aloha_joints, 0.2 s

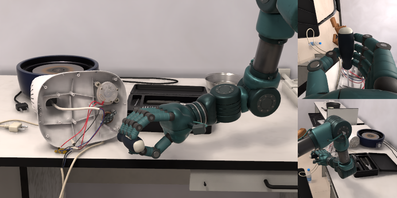R joints -15 64 108 -79 12 -75, 384 428 83, -42 88 -21, 5 26 97, 24, tips 0 -23 145, 35 19 146, 12 20 145, -12 18 146, -35 16 146. Camera -571 403 510, 94 -1 -33, 0 -100 2
[-0.259, 1.124, 1.883, -1.383, 0.210, -1.316, 0.19, 0.000, -0.023, 0.145, 0.035, 0.019, 0.146, 0.012, 0.020, 0.145, -0.012, 0.018, 0.146, -0.035, 0.016, 0.146]

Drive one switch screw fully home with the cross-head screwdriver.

[-0.277, 1.065, 1.894, -1.302, 0.231, -1.284, 0.07, 0.000, 0.004, 0.133, 0.035, 0.007, 0.142, 0.012, 0.006, 0.140, -0.012, 0.008, 0.142, -0.035, 0.006, 0.143]
